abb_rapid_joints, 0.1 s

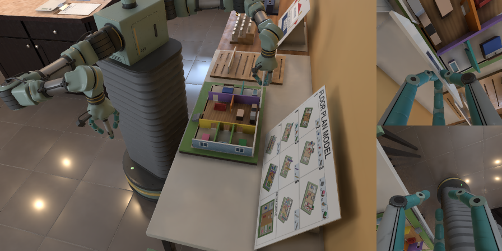R joints 113 94 -99 132 -126 126 20, 280 -432 210, 0 0 -100, -91 42 0, 44, tips 0 -30 147, 26 15 147, -26 15 147. L joints 98 31 -107 75 -109 96 -145, 589 217 144, -2 0 -100, -93 -38 1, 1, tips 0 10 145, 4 -6 143, -6 -6 143. Torso joints 388. Base. Camera 1002 -786 928, -48 53 -70, 79 61 -8
T_ROB_R: MoveAbsJ [113.1,93.5,-99.4,132.4,-126.0,125.9,20.2], vmax, fine, tool0;
T_ROB_R: g_MoveTo 43.5;
T_ROB_R: Set_thumb [0.0,-30.0,146.7];
T_ROB_R: Set_index [25.6,14.8,146.9];
T_ROB_R: Set_middle [-25.7,15.0,146.8];
T_ROB_L: MoveAbsJ [97.7,31.0,-106.6,75.2,-109.0,96.3,-144.8], vmax, fine, tool0;
T_ROB_L: g_MoveTo 1.1;
T_ROB_L: Set_thumb [0.0,10.2,144.9];
T_ROB_L: Set_index [4.1,-5.8,143.5];
T_ROB_L: Set_middle [-6.2,-5.7,143.0];
Set_torso [388.1];
Set_base [0.0,0.0,0.0];

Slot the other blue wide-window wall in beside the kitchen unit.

T_ROB_R: g_MoveTo 43.6;
T_ROB_R: Set_thumb [0.0,-30.1,146.7];
T_ROB_R: Set_index [25.4,14.9,146.9];
T_ROB_R: Set_middle [-25.6,14.8,146.7];
T_ROB_L: MoveAbsJ [97.6,30.8,-107.0,75.0,-109.2,96.3,-145.3], vmax, fine, tool0;
T_ROB_L: g_MoveTo 21.8;
T_ROB_L: Set_thumb [0.0,-13.2,129.2];
T_ROB_L: Set_index [-20.5,11.4,120.6];
T_ROB_L: Set_middle [17.8,10.4,122.1];
Set_base [-0.1,0.1,0.0];
